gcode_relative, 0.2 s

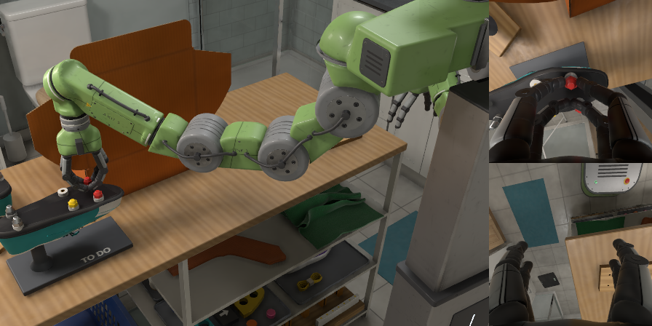R 416 -342 113, 0 0 -100, 0 100 0, 126, tips 18 -74 147, 18 74 147, -18 74 147, -18 -74 147. L 441 629 187, -7 1 -100, -18 -98 0, 14, tips 19 15 146, 18 -15 146, -18 -6 143, -18 7 143. Base. Camera -613 790 982, 71 -38 -59, -47 -88 1

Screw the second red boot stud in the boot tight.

T2 G91 G1 X3.0 Y5.6 Z-0.7 A-0.1 B0.0 C-22.5 S0.0
T2 M100 (thumb) 0.0 -1.9 -0.5
